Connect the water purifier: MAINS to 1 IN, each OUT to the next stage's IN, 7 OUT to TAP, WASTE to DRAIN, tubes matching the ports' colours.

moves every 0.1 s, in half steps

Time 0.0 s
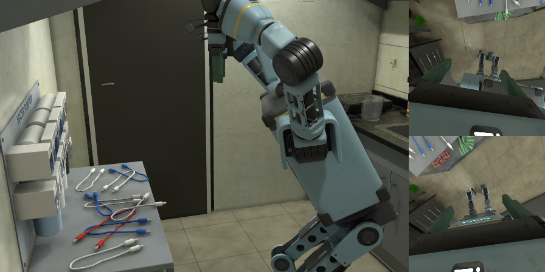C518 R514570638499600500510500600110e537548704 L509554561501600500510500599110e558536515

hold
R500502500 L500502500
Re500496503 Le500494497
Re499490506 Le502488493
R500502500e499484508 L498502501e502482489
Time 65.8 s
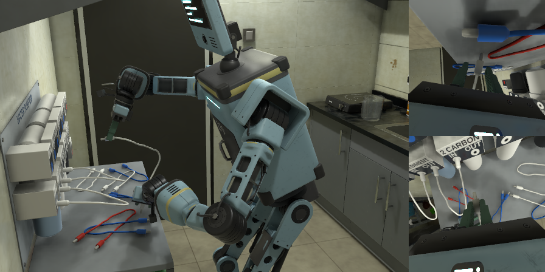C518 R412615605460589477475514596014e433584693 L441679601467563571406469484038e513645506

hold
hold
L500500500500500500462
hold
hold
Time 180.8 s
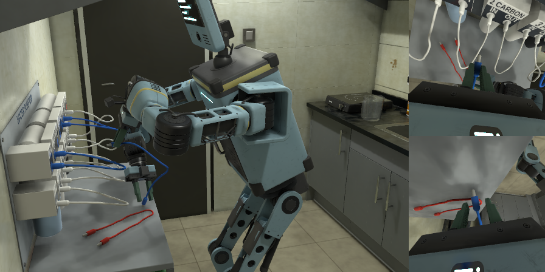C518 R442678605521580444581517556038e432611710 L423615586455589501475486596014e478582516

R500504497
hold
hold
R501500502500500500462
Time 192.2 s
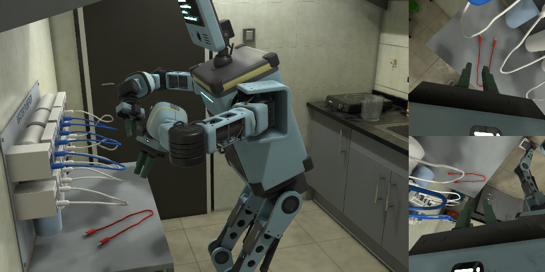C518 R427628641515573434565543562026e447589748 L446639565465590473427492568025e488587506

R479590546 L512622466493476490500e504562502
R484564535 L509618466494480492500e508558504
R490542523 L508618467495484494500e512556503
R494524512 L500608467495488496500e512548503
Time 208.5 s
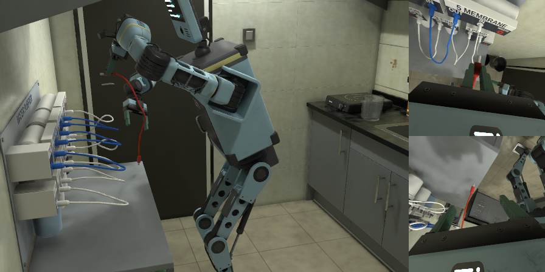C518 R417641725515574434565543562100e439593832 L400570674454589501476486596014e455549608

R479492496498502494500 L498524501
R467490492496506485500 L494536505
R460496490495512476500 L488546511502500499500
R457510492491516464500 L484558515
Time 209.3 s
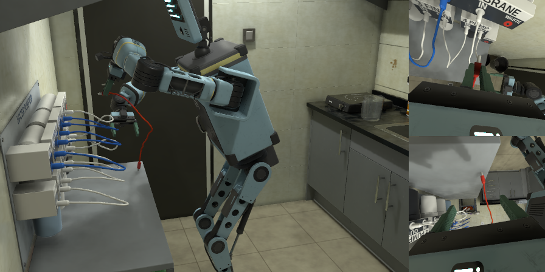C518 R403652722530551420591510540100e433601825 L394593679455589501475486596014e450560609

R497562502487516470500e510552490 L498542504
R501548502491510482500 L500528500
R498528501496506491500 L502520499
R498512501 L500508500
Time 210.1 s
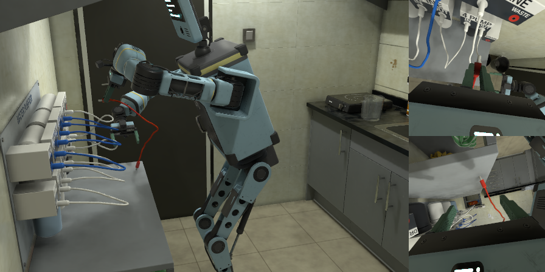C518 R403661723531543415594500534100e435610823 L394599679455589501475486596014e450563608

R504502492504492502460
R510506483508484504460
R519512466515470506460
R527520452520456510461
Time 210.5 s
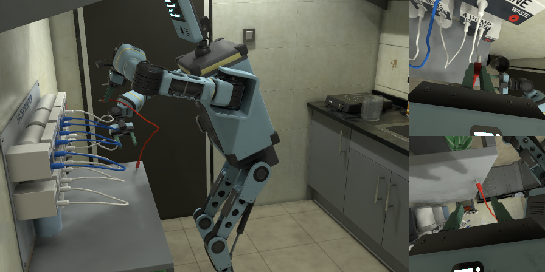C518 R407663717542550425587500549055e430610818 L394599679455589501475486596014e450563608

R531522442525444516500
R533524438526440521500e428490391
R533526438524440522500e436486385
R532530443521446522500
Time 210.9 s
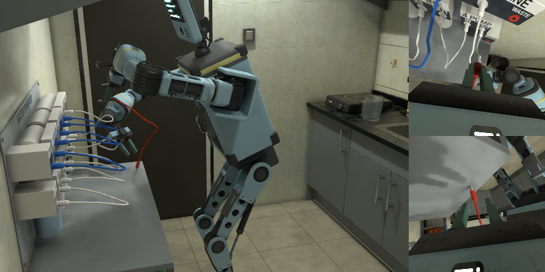C518 R414669704560569459558499582038e416609796 L394599679455589501475486596014e450563608

R531532452513460518500
R532534463508472511500
R528534477505486506500
R522528486
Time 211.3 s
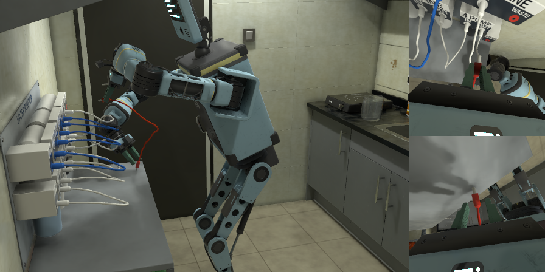C518 R420676697560576474543498590038e412611781 L394599679455589501475486596014e450563608

R515520494
R510512497
hold
hold
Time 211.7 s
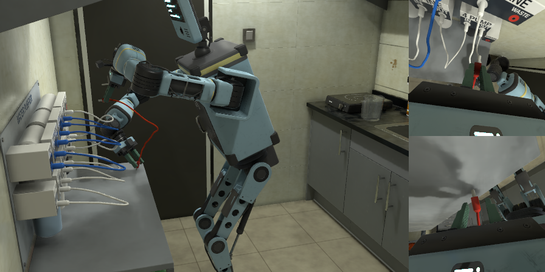C518 R422678696560576473543498590038e413612780 L394599679455589501475486596014e450563608

hold
R500500500500500500462
hold
hold
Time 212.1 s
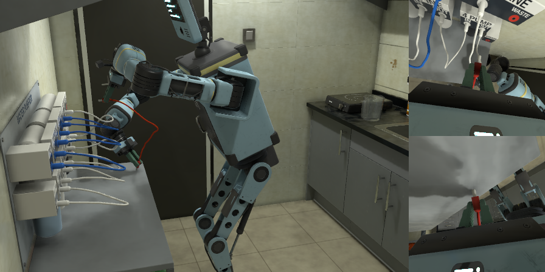C518 R422678696560576473543498590015e413612780 L394599679455589501475486596014e450563608

hold
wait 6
R500494500
R500486500
R498472507 L500500500
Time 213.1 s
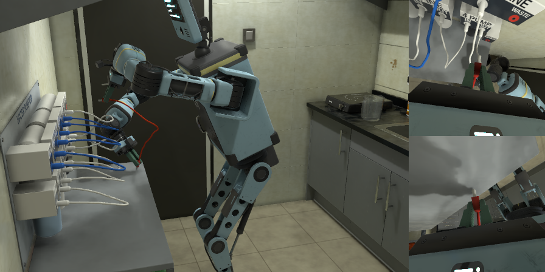C518 R422677696560576473543498590014e413612781 L394599679455589501475486596014e450563608

R493454518500498503500
R483442530500496513500e494452532
R468440537499492526500
R445446534497488540500
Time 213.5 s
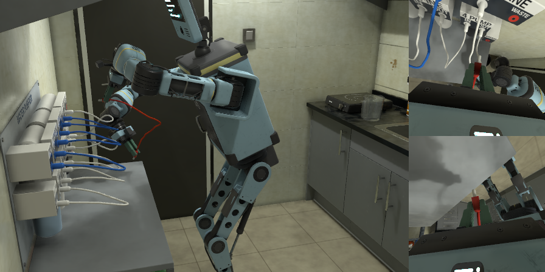C518 R418665702552581474540503592014e412603788 L394599679455589501475486596014e450563608

R421462522496482555500 L498502501
R401472504490478567500 L488502507503500500500
R389482488486478571500e497464510 L471508514508500501500
R382490479478478571500e501480512 L446514528515500504500
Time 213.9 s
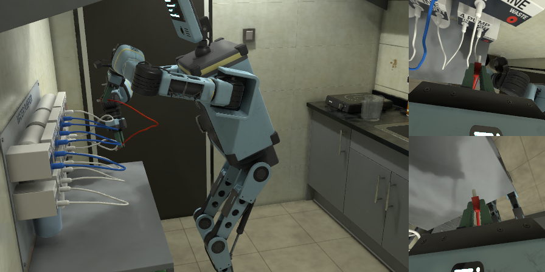C518 R398659703514595473520524595014e411593791 L391600680454589504475483595014e449564610

R380496473471478572500e505500516 L421520542520500507500
R384500469469480566500e506514515 L405524546522500509500
R392506469472482556500 L398528547518498507500
R404506472477486542500 L408522537512500506500
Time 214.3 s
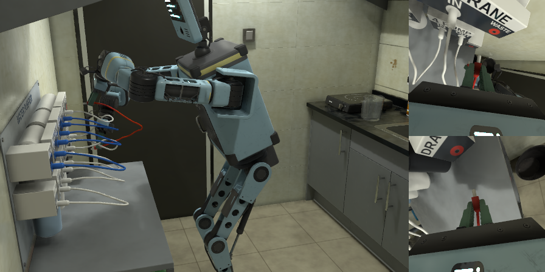C518 R373658697476585454488545589014e412595794 L372605690451586516476469592014e443572619

R423508478483490528500 L424520525508500504500
R445508484491496514500 L446514511
R467506490 L468508501
R485506496 L485504496
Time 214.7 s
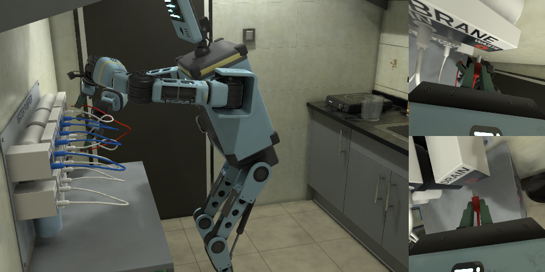C518 R360659693467577446478550584014e412599791 L360608693449584519476466591014e441575628

hold
hold
R502500499
hold
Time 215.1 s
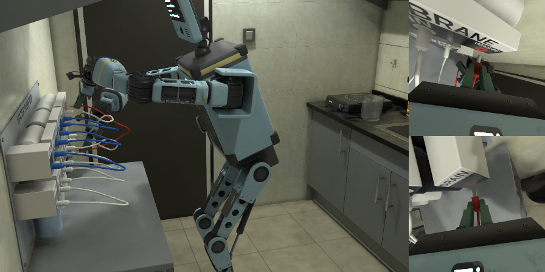C518 R359660693467577446478550584014e412599790 L359608693449584519476466591014e441575628

hold
hold
L500500500
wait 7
R494500499 L494500499
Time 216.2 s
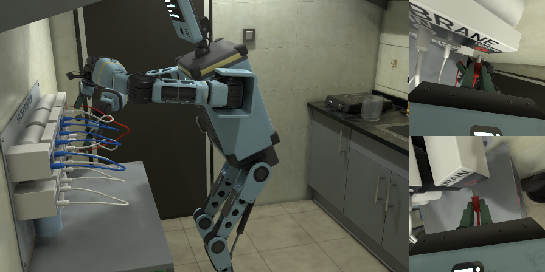C518 R360660693467577446478550584014e412599790 L359608693449584519476466591014e441575628

R488500497 L489498498500502497500
R484500495e496494488 L486498498
R482502493498500501500 L484500495
R484500495 L485500496
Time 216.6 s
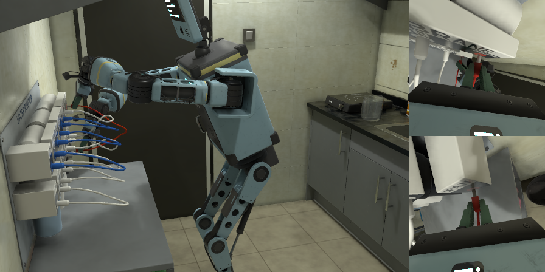C518 R356660692467577446478550584014e411599788 L356608692450585519477466591014e440575631

R488500497 L489500498
R493498498 L494498499
hold
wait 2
R492500499 L493500498
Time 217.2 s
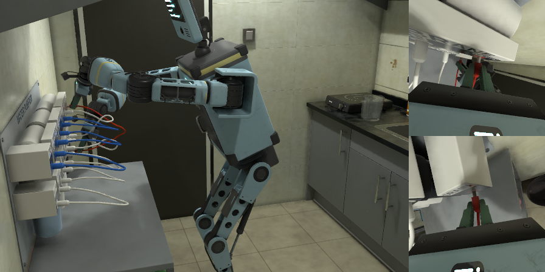C518 R355660692467577445478550584014e411599787 L355608692451585519477466591014e440575632

R486500498 L488500497
R479500496500502503500 L481500494
R472500493 L472500493500498503500
R470500493498502504500 L466500491499498506500
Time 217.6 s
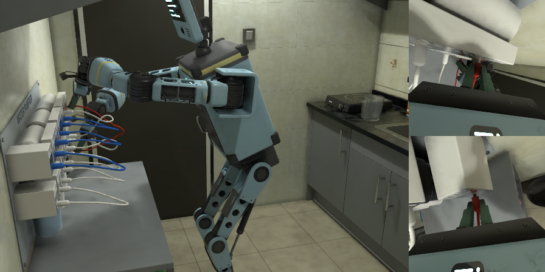C518 R353660691467577446478550584014e410600785 L353608691451585519476466591014e440575635

R464500492499502506500 L466500491499498508500
R460500490498502507500 L460502490
R460500490 L457500490
R464500492496502505500
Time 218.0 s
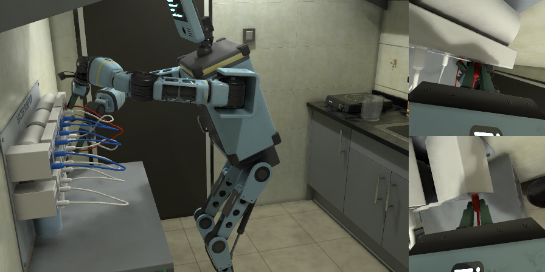C518 R352660691466577446478549584014e410600783 L352608691451585518476467591014e439576638

L467500492
hold
hold
R468500494 L470500493
R474500495498502504500 L475500494500498507500
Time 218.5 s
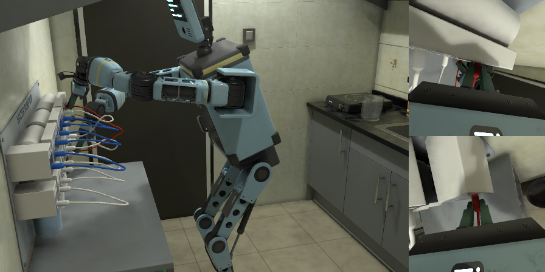C518 R352660691466577446478549584014e410600783 L352608691451585519476467591014e439576637

R483498498498500501500 L485500496501500504500
R493498500 L495500496e503492480
R498498501499500498500 L500500500501500502500
R504498502 L504498499
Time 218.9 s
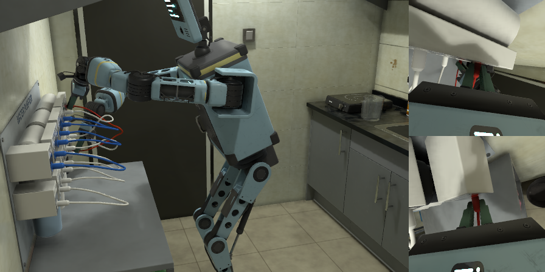C518 R352660691467577446478550584014e410600785 L352608691451585519476466591014e439575635

R504498502
hold
hold
R503498500 L503498500 B500500500
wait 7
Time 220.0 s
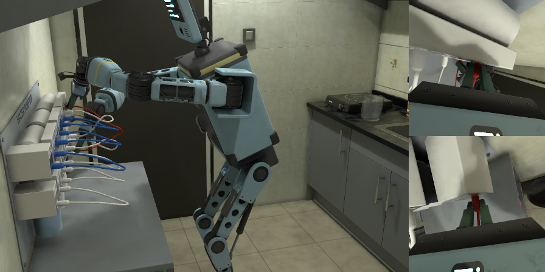C518 R352660691467577446478550584014e410600785 L352608691451585519476466591014e440575634

R500500500500500500512 L503500500500500500512
hold
hold
L499500498
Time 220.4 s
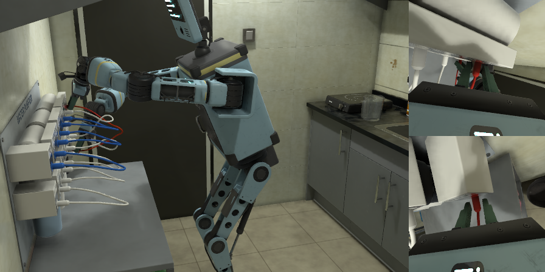C518 R352660691467577446478550584026e410600785 L352608691451585519476466591026e440575634

R500500500
hold
R503498500 L501498502
R505496504 L504496502
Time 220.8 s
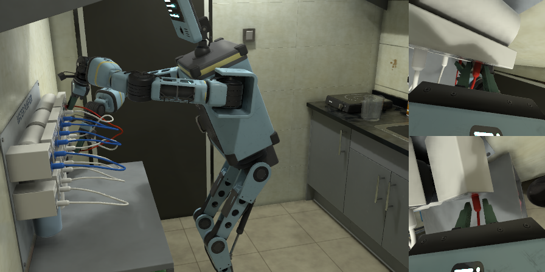C518 R353660691467577446478550584026e410600785 L352608691451585519476466591026e440575634

R508494507 L510492500
R514486515 L519480496
R521476524 L532468493
R536468538 L553454490
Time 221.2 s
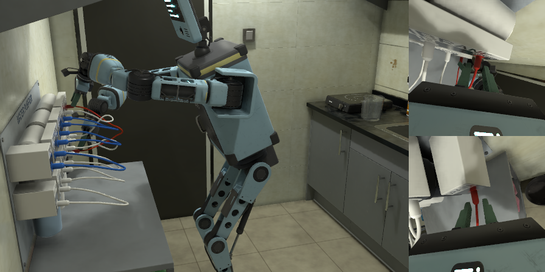C518 R356656695467577446478550584026e411598790 L358603690451585519476466591026e440573630

R556468551 L573446488
R572478563 L592446483e524466432
R583488570 L604448482
R582494566e543490578 L600456483
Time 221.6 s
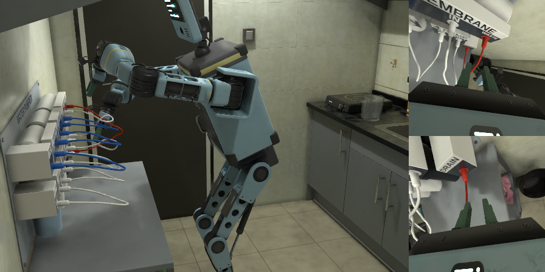C518 R372652709467577446478550584026e418596807 L378591687450585519476466591026e445566616

R572498556e541490564 L586464485
R550502540e531494544 L560476490
R530504523 L535484494
R513504510 L516494498
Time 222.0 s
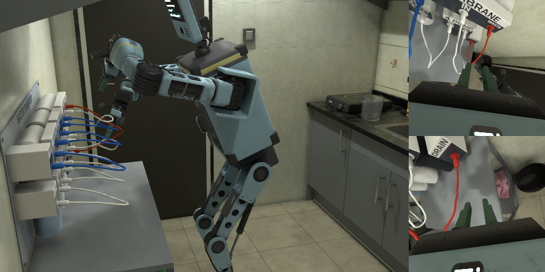C518 R382652716467577446478550584026e425594818 L389587685450585519476466591026e450563608

L504498499
R500500500
hold
hold
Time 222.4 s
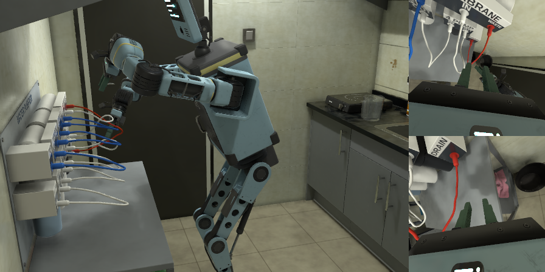C518 R382652717467577446478550584026e425594818 L389587685451585519476466591026e450563608

hold
hold
hold
hold
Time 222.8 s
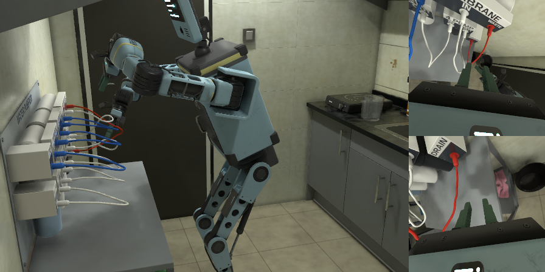C518 R382652717467577446478550584026e425594818 L389587685451585519476466591026e450563608

done
